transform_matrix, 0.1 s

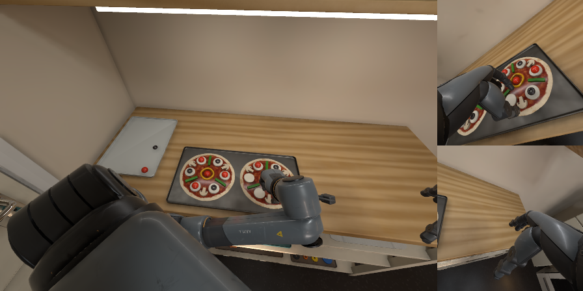R 488 -224 1094, 0 0 -100, 99 -12 0, 96, tips 17 -13 122, 29 106 123, 6 107 125, -18 107 121. L 429 70 927, 0 -2 -100, -75 -66 1, 24, tips 17 -19 123, 26 -74 125, 6 -44 72, -13 -40 64. Base. Head 38 48. Camera 113 49 1451, 53 41 -74, 62 -79 0
right matrix: 0.123 0.992 -0.003 0.488 0.992 -0.123 0.002 -0.224 0.002 -0.004 -1.000 1.094; gripper: 0.096; thumb: 0.017 -0.013 0.122; index: 0.029 0.106 0.123; middle: 0.006 0.107 0.125; ring: -0.018 0.107 0.121
left matrix: 0.663 -0.749 0.002 0.429 -0.749 -0.663 -0.017 0.070 0.014 0.010 -1.000 0.927; gripper: 0.024; thumb: 0.017 -0.019 0.123; index: 0.026 -0.074 0.125; middle: 0.006 -0.044 0.072; ring: -0.013 -0.040 0.064
base: 0.000 0.000 0.000
head: 0.663 0.836

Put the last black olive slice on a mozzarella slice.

right matrix: 0.123 0.992 -0.003 0.488 0.992 -0.123 0.003 -0.224 0.002 -0.004 -1.000 1.094
left matrix: 0.663 -0.749 -0.002 0.429 -0.749 -0.663 -0.008 0.071 0.005 0.007 -1.000 0.936; thumb: 0.017 -0.018 0.123; middle: 0.006 -0.044 0.074; ring: -0.013 -0.041 0.066
head: 0.662 0.837
